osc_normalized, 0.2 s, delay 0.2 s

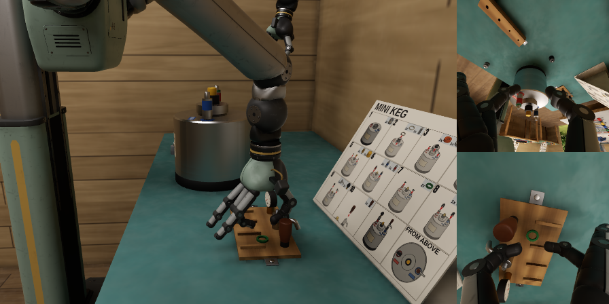R 473 -372 41, 0 0 -100, -96 -27 0, 33, tips 0 -26 129, 23 101 131, 0 25 130, -23 103 129. L 605 251 347, -25 -26 -94, 71 -70 1, 41, tips 0 30 145, 23 -103 129, 0 -28 146, -23 -102 130. Base. Camera 354 -1030 388, 7 96 -28, 100 -7 0

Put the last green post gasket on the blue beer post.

[-0.002, -0.001, 0.001, 0.000, 0.000, 0.000, 0.48, 0.000, 0.000, 0.000, 0.000, 0.000, 0.000, 0.000, 0.000, 0.000, 0.000, 0.000, 0.000, -0.003, -0.001, 0.002, 0.000, 0.000, 0.000, 0.35, 0.000, 0.000, 0.000, 0.000, 0.000, 0.000, 0.000, 0.000, 0.000, 0.000, 0.000, 0.000, 0.000, 0.000, 0.000]
